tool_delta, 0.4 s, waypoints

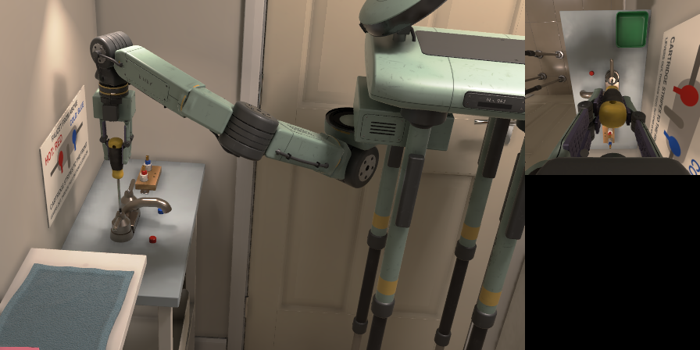R -291 719 1346, 0 100 0, -100 0 3, 31. Camera 954, 3 49 87, 100 -6 0

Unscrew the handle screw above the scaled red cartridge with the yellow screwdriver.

R501499502500500392491
